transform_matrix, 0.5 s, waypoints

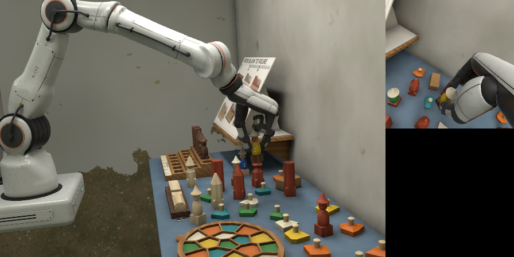R 715 -85 162, -1 19 -98, 100 9 0, 10, tips 21 44 176, 22 87 177, 9 64 89, -15 61 79, -31 59 72. Base. Camera 398 -1310 433, 11 98 -17, 99 -12 -8
matrix: -0.087 0.996 -0.014 0.715 0.978 0.088 0.189 -0.085 0.190 0.003 -0.982 0.162; gripper: 0.010; thumb: 0.021 0.044 0.176; index: 0.022 0.087 0.177; middle: 0.009 0.064 0.089; ring: -0.015 0.061 0.079; little: -0.031 0.059 0.072
base: 0.000 0.000 0.000

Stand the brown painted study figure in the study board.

matrix: 0.457 0.887 0.067 0.658 0.870 -0.461 0.174 0.083 0.185 -0.021 -0.982 0.172; gripper: 0.000; thumb: 0.022 0.056 0.173; index: 0.024 0.075 0.174; little: -0.030 0.058 0.072
